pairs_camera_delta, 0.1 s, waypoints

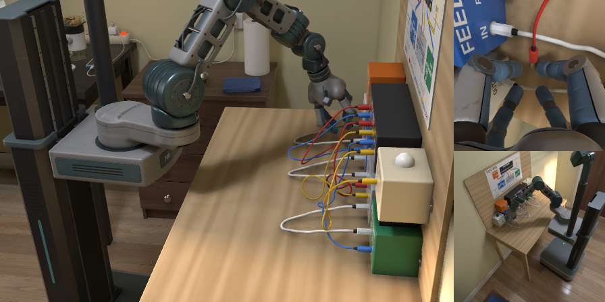R 321 -81 1639, 42 76 50, -61 -18 77, 34, tips 0 -26 157, 27 0 158, 0 26 158, -26 0 158. Base. Camera 1551, -5 -88 -47

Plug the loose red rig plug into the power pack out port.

position x=+0 y=+6 z=+0 rotation rx=+0.3 ry=+0.4 rz=+0.3 grip=+1 thumb thumb_x=+0 thumb_y=+0 thumb_z=+0 index index_x=+0 index_y=+0 index_z=+0 middle middle_x=+0 middle_y=+0 middle_z=+0 ring ring_x=-1 ring_y=+0 ring_z=+0 | base forward=+0 left=+0 turn_left=+0.0
